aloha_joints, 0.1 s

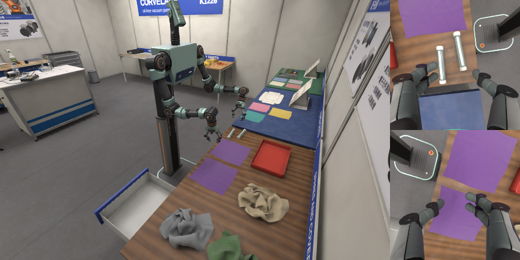R joints 9 -4 97 8 -105 -18, 467 -166 989, 1 21 -98, 94 34 8, 39, tips 0 -29 146, 12 28 147, -12 28 147. L joints 11 17 85 36 -97 -11, 476 276 961, 0 -32 -95, -98 19 -6, 66, tips 0 42 145, 12 -41 147, -12 -41 147. Torso joints 923. Base. Camera 903 -1057 1716, -46 70 -55, 84 54 -2
[0.191, 0.301, 1.491, 0.621, -1.688, -0.186, 0.52, 0.000, 0.042, 0.145, 0.012, -0.041, 0.147, -0.012, -0.041, 0.147, 0.160, -0.075, 1.691, 0.137, -1.834, -0.313, 0.31, 0.000, -0.029, 0.146, 0.012, 0.028, 0.147, -0.012, 0.028, 0.147, 0.923, 0.000, 0.000, 0.000]

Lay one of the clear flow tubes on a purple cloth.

[0.172, 0.307, 1.455, 0.675, -1.639, -0.128, 0.53, 0.000, 0.043, 0.146, 0.012, -0.041, 0.147, -0.012, -0.041, 0.147, 0.122, -0.064, 1.699, 0.175, -1.813, -0.158, 0.32, 0.000, -0.030, 0.146, 0.012, 0.028, 0.147, -0.012, 0.028, 0.147, 0.923, 0.000, 0.000, 0.000]
